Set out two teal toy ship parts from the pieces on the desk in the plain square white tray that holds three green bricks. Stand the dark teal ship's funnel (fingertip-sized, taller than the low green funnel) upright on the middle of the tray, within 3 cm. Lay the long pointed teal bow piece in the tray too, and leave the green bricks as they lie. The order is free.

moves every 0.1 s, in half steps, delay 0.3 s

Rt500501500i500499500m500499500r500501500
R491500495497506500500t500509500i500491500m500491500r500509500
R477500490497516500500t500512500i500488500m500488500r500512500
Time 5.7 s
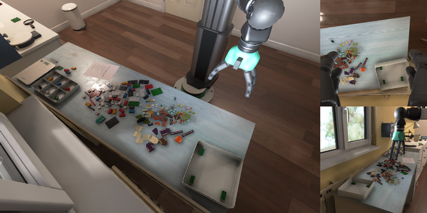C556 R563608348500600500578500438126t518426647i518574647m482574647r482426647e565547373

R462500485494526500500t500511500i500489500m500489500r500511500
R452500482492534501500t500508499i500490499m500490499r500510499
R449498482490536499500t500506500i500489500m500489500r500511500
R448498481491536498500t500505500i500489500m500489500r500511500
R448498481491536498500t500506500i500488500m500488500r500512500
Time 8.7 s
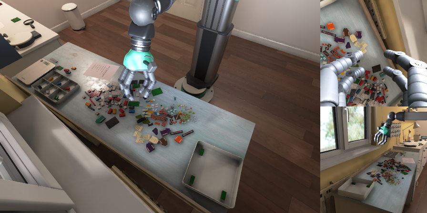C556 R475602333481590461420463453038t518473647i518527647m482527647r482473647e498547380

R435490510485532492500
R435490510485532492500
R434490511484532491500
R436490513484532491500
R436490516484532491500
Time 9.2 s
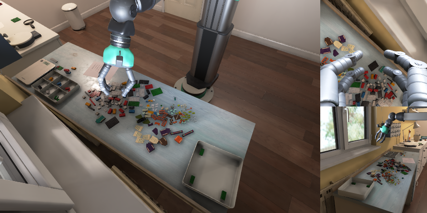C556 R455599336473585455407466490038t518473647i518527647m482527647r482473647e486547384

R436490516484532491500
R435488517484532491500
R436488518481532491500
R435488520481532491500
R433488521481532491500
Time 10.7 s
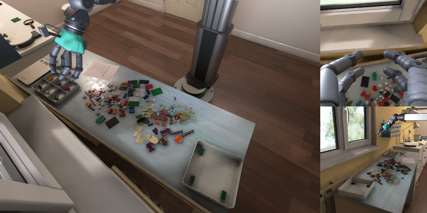C556 R410591349455572448425501566038t518473647i518527647m482527647r482473647e454547400

R500508500e501508498
R500518500e500518500
R500526500e500526500
R500532500e500532500
R500540500e498538499
R500548500e500542497
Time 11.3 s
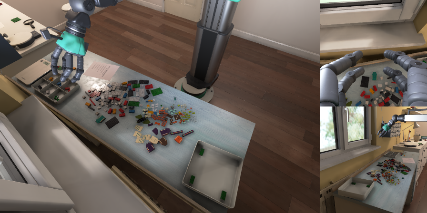C556 R410594349455572448425500566038t518473647i518527647m482527647r482473647e455549400

R500552500e497544495
R500556500e497542495
R500554500e497542495
R500552500e498542496
R500550500e498542499
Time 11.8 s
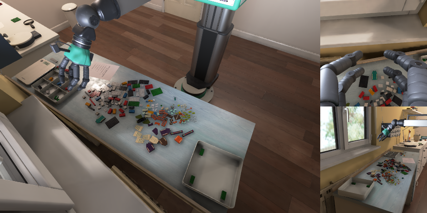C556 R410606349455573449425500566038t518473647i518527647m482527647r482473647e454560400

R500550500e500542500
R500548500e500542500
R500548500e500542500
R500550500e498542499
R500550500e498542499
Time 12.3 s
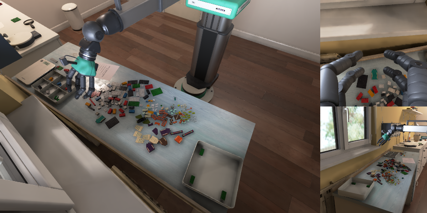C556 R410619349455574449425500566038t518473647i518527647m482527647r482473647e454572399

R500550500e498542499
R500550500e498542499
R500550500e498542499
R500550500e498542499
R500550500e498542499
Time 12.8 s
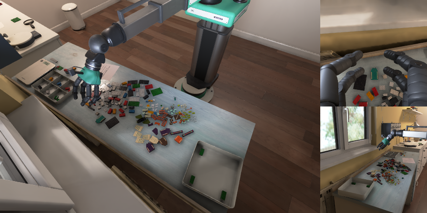C556 R410631349455573449425500566038t518473647i518527647m482527647r482473647e454585399

R500552500e500542497
R500550500497500503500e498542499
R500550500e498542499
R500550500e498542499
R500550500e498542499
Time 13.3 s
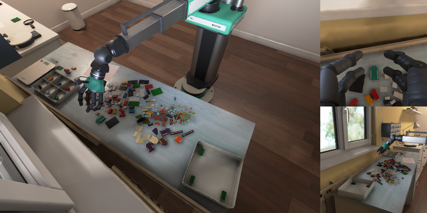C556 R410644349455574449425500566038t518473647i518527647m482527647r482473647e454597399

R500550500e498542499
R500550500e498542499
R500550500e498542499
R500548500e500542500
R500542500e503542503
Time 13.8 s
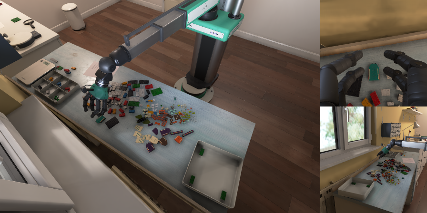C556 R410656349455574449425500566038t518473647i518527647m482527647r482473647e454610399

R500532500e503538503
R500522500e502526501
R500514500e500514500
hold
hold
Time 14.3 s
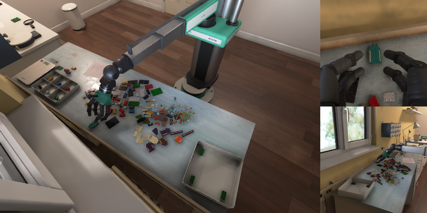C556 R410667349454572448425500566038t518473647i518527647m482527647r482473647e455622400

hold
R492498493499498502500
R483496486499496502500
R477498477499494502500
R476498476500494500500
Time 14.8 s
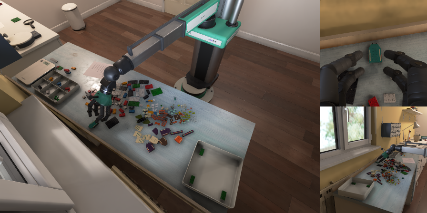C556 R410668349454572448425500566038t518473647i518527647m482527647r482473647e455624400

R479500479500494500500
R485502484501496498500
R492502491501498498500
hold
hold
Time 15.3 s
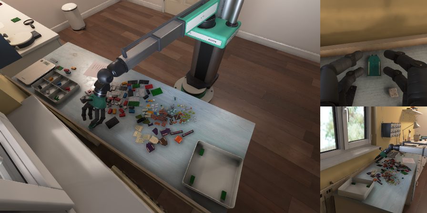C556 R404668343457572445421500562038t518473647i518527647m482527647r482473647e448624396

hold
R498504499503500497500
R497508497505498497500
R497510497507498495500
R498510499507500495500
R498510499507500495500
R498510499507500495500
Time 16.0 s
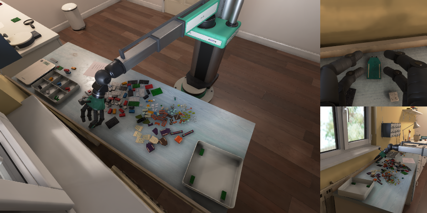C556 R403669342459574446421500561038t518473647i518527647m482527647r482473647e446624394

R498510499507500495500
R498510499507500495500
R498512499508500494500
R500500500499500502500
hold
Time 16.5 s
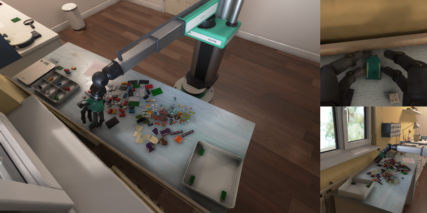C556 R403671342462578450421500561038t518473647i518527647m482527647r482473647e443624391

hold
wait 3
Rt500506500i500494500m500495500r500505500
R498500499t500512500i500488500m500488500r500511500
R498500499498502499500t500512500i500488500r500512500
Rt500505500i500495500m500490500r500511500
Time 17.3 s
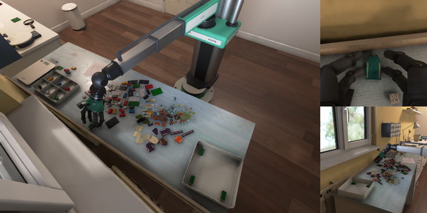C556 R403672342462579451421500561038t518473647i518527647m482527646r482473646e443624391

R498502499500500500500t500504500i500495500m500501500r500499500
R500502497t500503498i500496498m500493497r500507497
Rt500504498i500494497m500491496r500509496
Ri500496498m500490497r500509497
hold
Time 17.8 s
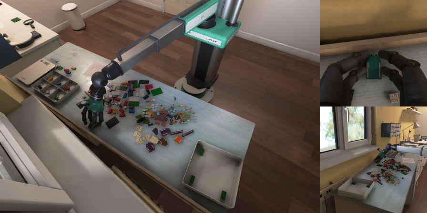C556 R403672342462579451421500562016t518485647i518516647m482522648r482478648e443623391

R500500500
R500496500499500502500
R502492501495500503500
R503486503491500508500
R502480504486500509500
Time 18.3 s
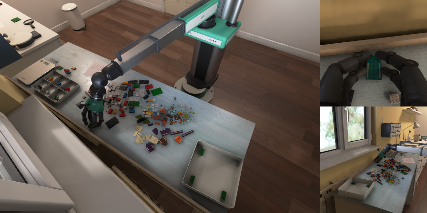C556 R403672342462579451421500561006t518488645i518511644m482521647r482479647e443624390

R502480501488500508500
R502482501491500508500
R502488501
hold
hold
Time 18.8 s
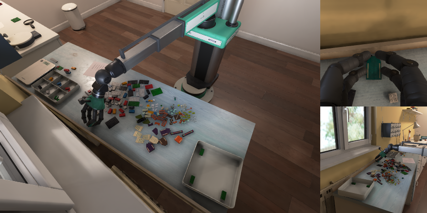C556 R403667342457571444421500561006t518488645i518511644m482521647r482479647e446624395

hold
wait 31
R519496490497500503500
R541492480495498503500
R562494469
R574498461499498502500
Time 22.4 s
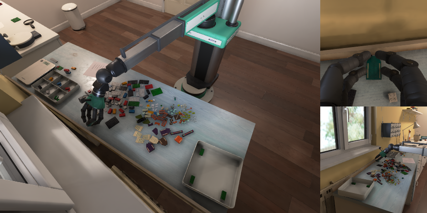C556 R403666342456570443421500561006t518488645i518511644m482521647r482479647e447623396

R585500455499496502500
R591500454500496500500
R592500453500496500500
R590500452500496500500
R589502453500496500500
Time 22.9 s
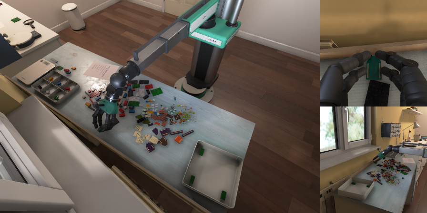C556 R423665332456567440419500559006t518488645i518511644m482521647r482479647e463624390

R591502454500496500500
R592500453498496499500
R590500452498496499500
R590500452500496500500
R591500454500496500500
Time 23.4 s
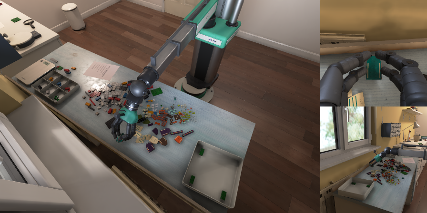C556 R449665318458568439417500556006t518488645i518511644m482521647r482479647e484623379

R591500454500496500500
R592500453500496500500
R590500452500496500500
R589500453500496500500
R591498454497496500500
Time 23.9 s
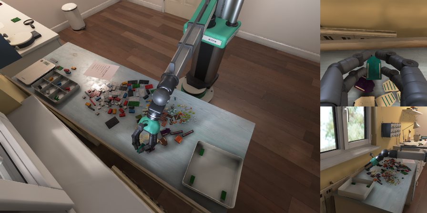C556 R472665306460568438416500554006t518488645i518511644m482521647r482479647e506623368

R591494454496496502500
R587478459486496507500
R584462462478496513500
R585466463481496510500
R589478456488496505500
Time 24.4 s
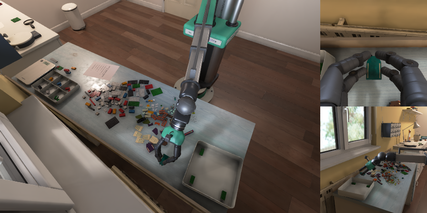C556 R499664292462565435414500551006t518488645i518511644m482521647r482479647e527623357

R589490453495496503500
R589500453500496500500
R583518453510496495500
R578534454518496492500
R561544461523496489500
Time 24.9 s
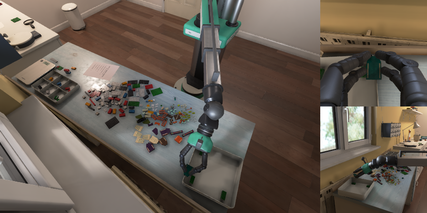C556 R524657280460555426412500548006t518488645i518511644m482521647r482479647e550623351

R543544472525498487500
R523538483522498487500
R509530492518498489500
R501522496514500493500
R500516497510500495500m500491498
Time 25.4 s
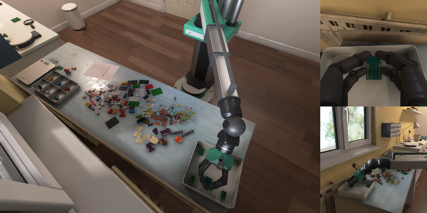C556 R540666270467569436411500545006t518488645i518511644m482521647r482479647e562623334

R498510499505500497500t500496501i500504501m500495499r500505499
Rt500490502i500511502m500501500r500499500
R500504500t500486502i500515502m500505500r500495500
Rt500488501i500513502m500506500r500495500
Ri500508501m500507500r500494500
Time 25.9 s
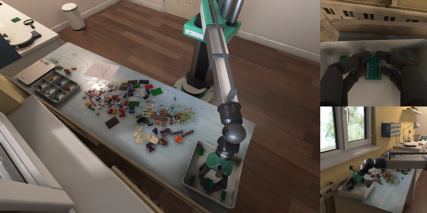C556 R541671269472578444411500545009t518487645i518512645m482521647r482478647e561623328

Ri500504500
Rm500507501r500494501
R498500499m500507501r500494501
R500494500496500502500m500507502r500493502
R500484503489500506500m500507502
R498470514482498508500m500503501r500497501
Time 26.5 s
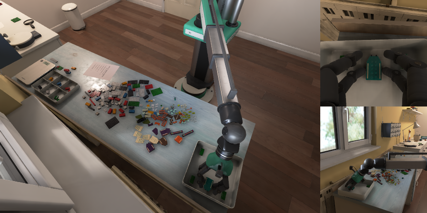C556 R541672269472578444411500545038t518473647i518527647m482525645r482475646e561624328

R496464529478496510500m500498500r500502500
R487464558478494510500m500496499r500504499
R480468584481490510500t500505500i500496500m500495499r500506499
R477470597482486508500t500511500i500489500m500488500r500513500
R475474598483486507500t500508500i500492500m500491500r500509500
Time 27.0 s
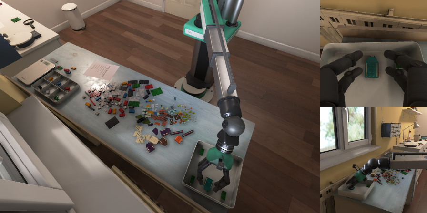C556 R541666272469570435410500544038t518473647i518527647m482531647r482469647e562623337

R475486598492486503500t500504499i500494499m500493499r500507499
R474496597497486500500t500503500i500497500m500497500r500504500
R472498598500486500500t500503499i500497499m500497499r500504499
R472500598500486500500t500505499i500494498m500493498r500507498
R474510597507486498500t500501500i500499500m500499500r500502500
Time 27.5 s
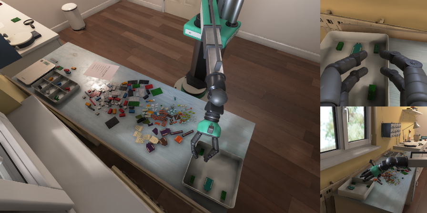C556 R536659294472557423406500534021t518482647i518519647m482520647r482481647e555624370

R474522594514486496500t500503499i500495499m500495499r500505499
R473528591518486497500t500498501i500502501m500501501r500498501
R473528591518486497500i500501501r500498501
R474518594513486498500t500498501
R472506598506486500500
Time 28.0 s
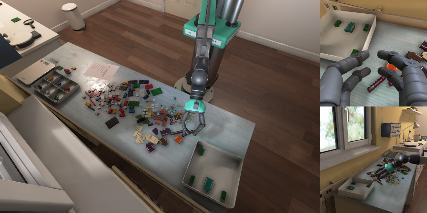C556 R529660322483559421402500521013t518485646i518515645m482515646r482486646e543624397

R474502600503486500500
R474502597500486500500
R474502594500486500500
R475502590502486501500
R480502578503488500500
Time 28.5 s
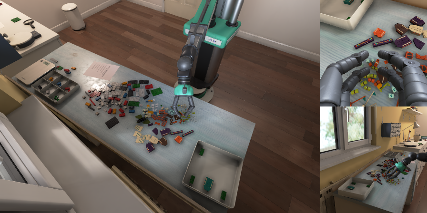C556 R521665351496568426400500506016t518484647i518516646m482516646r482485647e533623420

R484504563506492500500
R487510545507494501500
R489512530507494501500
R495510514506498500500
hold
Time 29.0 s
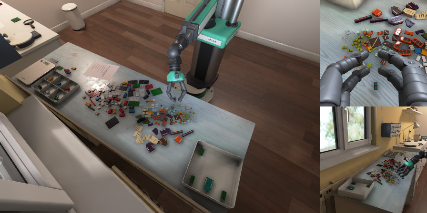C556 R516666374505568427400500494016t518484647i518516646m482516646r482485647e525623441

R500502500502500501500
hold
hold
R502504504504498501500
R503510505507498501500
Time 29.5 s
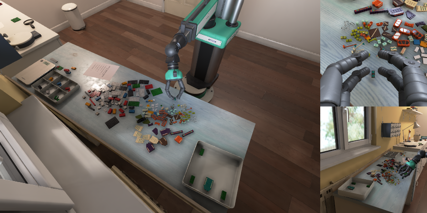C556 R514667379506571430400500492016t518484647i518516646m482516646r482485647e523624443

R503512503508498499500
R501514498510500501500
R500512497510500501500
R501510498507500501500
R500506500506500500500
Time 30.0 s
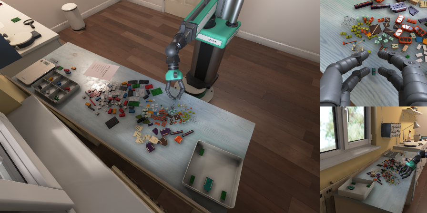C556 R515669379507574433400500490016t518484647i518516646m482516646r482485647e523624442

R500504500504500501500
hold
hold
R500500500501500498500t500504500i500496500m500497500r500504500
Rt500505500i500495500m500496500r500505500
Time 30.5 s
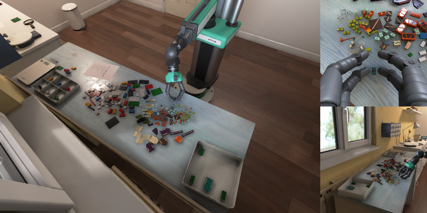C556 R515672379506578438400500490016t518484647i518516646m482516646r482485647e523624439

Rt500505500r500505500
Rt500505500i500495500m500496500r500506500
Rt500505500i500495500m500496501r500506500
Rt500505500i500495500m500496501r500506500
Rt500505500i500495500m500501500r500501500
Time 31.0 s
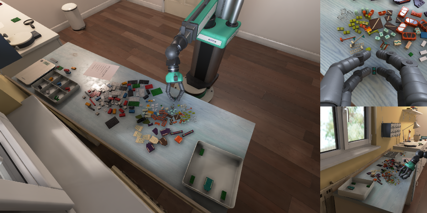C556 R515672379506579439400501490007t518489647i518512647m482513646r482488647e523624439

R498498499497500500500t500502499i500497499m500496498r500505498
R497492500494500500500t500504497i500493496m500491496r500510495
R499484502489500501500t500502498i500496497m500494498r500506497
R500480503484500500500
R500480503484500500500r500505498
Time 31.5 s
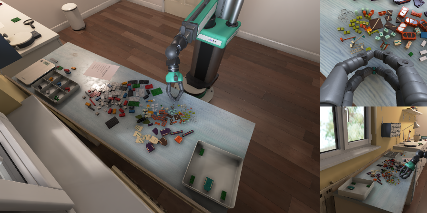C556 R515672379507578438400501490000t518494647i518507647m482511647r482490647e523624439

R500482503487500499500t500502499
R499488502493500499500
hold
R500498500
hold
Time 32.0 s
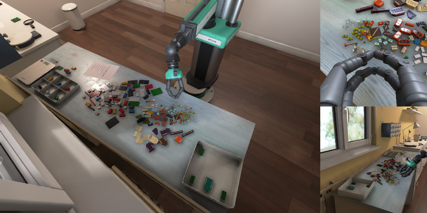C556 R515667380507570429400500490000t518494646i518507646m482511647r482491647e523624445

R501498496500500500500
R507494480497502500500
R514490459493506499500
R523492435496510499500
R527498415498512499500
R532500403500512500500
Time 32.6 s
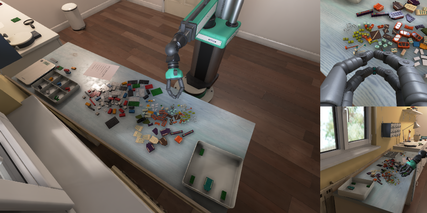C556 R515666378506568427400500491000t518494646i518507646m482511647r482491647e524624444

R533498401500514500500
R533498399500514500500
R533498399500514500500
R533496399497514500500
R534490400494512500500
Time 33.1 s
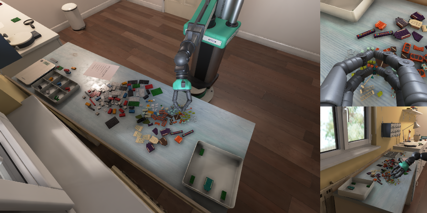C556 R523665355498567426400500502000t518494646i518507646m482511647r482491647e533624424

R533478404486512501500
R532464409479514503500
R532468409480514504500
R535482403490512502500
R534500400500512500500
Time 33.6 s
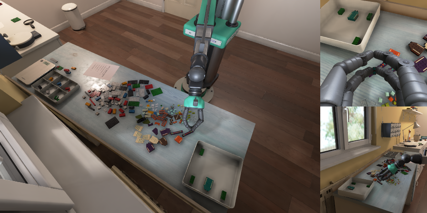C556 R531662326488563423401500515000t518494646i518507646m482511647r482491647e544624398

R532514400510514498500
R530528402517514496500
R528534405519512493500
R525532413518510492500
R522526426515510495500
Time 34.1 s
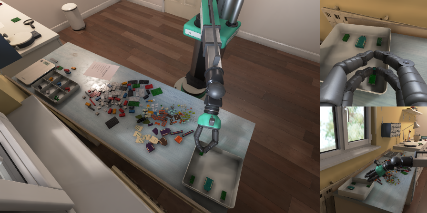C556 R540660299477559422404500528000t518494646i518507646m482511647r482491647e557623372

R513526455515506495500
R505526483517502493500
R501520496514500493500
R500512497510500495500
R498506499t500499500i500500499m500497499r500502499
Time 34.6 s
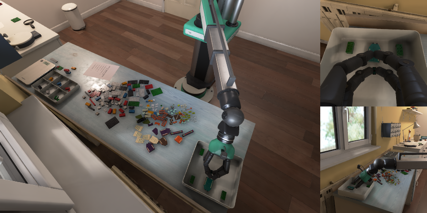C556 R546668278474572436407500537000t518494646i518507646m482511647r482491647e564624343

R500502500503498500500t500494500i500505500m500502499r500497499
Rt500491501i500509501m500505500r500493500
Rm500506500r500493500
hold
Rt500498500m500504500r500498500
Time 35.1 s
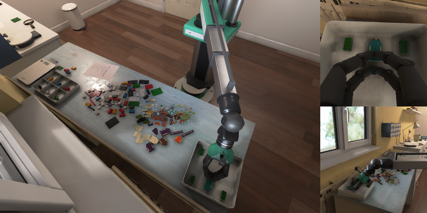C556 R546671278477578441407500537000t518492646i518508645m482511647r482490647e562624339

hold
Rm500502501
Rr500499501
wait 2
R498496499
R498484499m500500501e500484500
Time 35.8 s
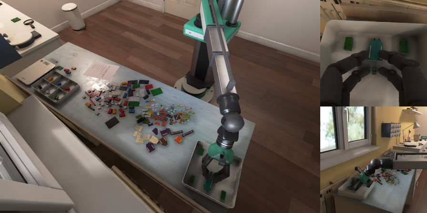C556 R546671278477578441407500537016t518484647i518516647m482517647r482484647e562624339

R500468500m500499500e500470500
R502456501e502460504
R500446500e503456505
R500444500e502456507
R500446500e503458505
R500450500e502458501
